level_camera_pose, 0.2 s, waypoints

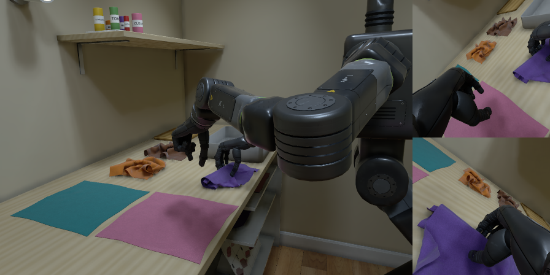R 54 361 1006, -26 96 6, -85 -26 46, 33, tips 15 12 125, 21 60 125, 4 60 127, -13 58 122, -28 57 110. L -34 248 777, 3 99 14, 65 9 -75, 19, tips 15 -23 124, 16 -70 125, 6 -43 74, -10 -40 66, -21 -39 59. Base. Camera 1191, 0 24 97, 100 2 0
R513590501474596506415474546033t500500500i500500500m500500500r500500500l500500500 L492562444503599514565509425019t500500500i500500500m500500500r500500500l500500500 B500500500

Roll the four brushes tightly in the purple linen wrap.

R513591501474596506415474546003t500514498i500494499m500495497r500497499l500497500 L491562444503599514565509425019i500499500m500499500
